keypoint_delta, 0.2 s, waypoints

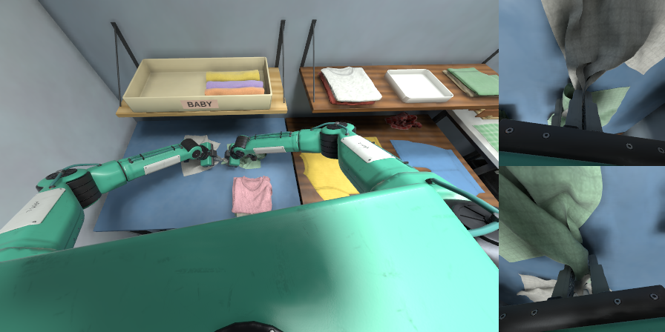R -114 779 473, -41 90 15, 0 16 -99, 20. L -167 755 480, 39 87 32, -10 -30 95, 2. Base. Camera 807, 0 87 50, 100 0 0

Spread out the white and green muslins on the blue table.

R498500500501503480501497520 L500500500500501496499499504 B500500500
